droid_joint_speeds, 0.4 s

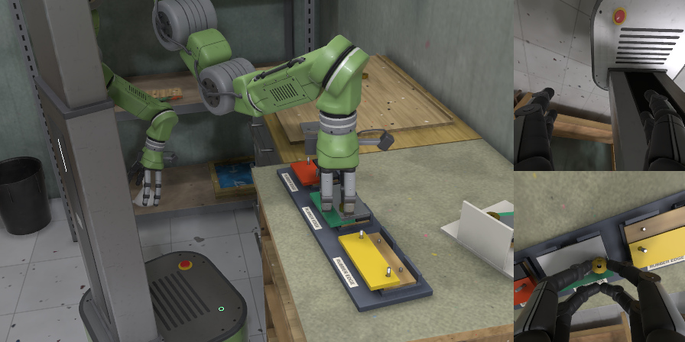R joints 82 12 28 77 109 161 151, 144 -654 923, 0 0 -100, -57 -82 0, 17, tips 18 -16 146, 18 17 146, -18 7 143, -18 -6 143. L joints -6 -26 2 71 158 84 -110, 59 189 552, -42 0 -91, 0 -100 0, 126, tips 18 74 147, 18 -74 147, -18 -74 147, -18 74 147. Torso joints 749. Base. Camera -379 -1274 1465, 44 74 -50, 84 -53 -5

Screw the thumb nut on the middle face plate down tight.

[0.01, -0.02, 0.06, -0.05, 0.02, -0.01, -0.20, 0.83, 0.000, -0.025, 0.007, 0.000, 0.030, 0.008, 0.000, 0.014, 0.003, 0.000, -0.014, 0.004, 0.01, 0.00, 0.00, 0.00, 0.00, 0.00, -0.01, 0.00, 0.000, 0.000, 0.000, 0.000, 0.000, 0.000, 0.000, 0.000, 0.000, 0.000, 0.000, 0.000, 0.000, 0.000, 0.000, 0.000]
